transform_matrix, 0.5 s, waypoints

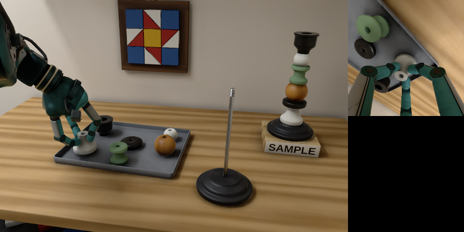R 532 215 901, 27 -4 -96, -33 93 -13, 22, tips 0 -22 152, 11 6 149, -20 11 152. Base. Camera -19 -210 1249, 87 30 -40, 33 -95 1
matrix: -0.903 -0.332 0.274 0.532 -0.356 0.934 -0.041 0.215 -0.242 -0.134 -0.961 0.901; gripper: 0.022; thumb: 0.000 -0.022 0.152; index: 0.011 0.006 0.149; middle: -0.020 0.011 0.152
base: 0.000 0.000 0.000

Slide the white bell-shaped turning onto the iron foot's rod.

matrix: -0.901 -0.339 0.271 0.526 -0.364 0.930 -0.045 0.151 -0.237 -0.139 -0.961 0.978; gripper: 0.006; thumb: 0.000 -0.013 0.148; index: 0.008 0.005 0.147; middle: -0.007 0.004 0.147
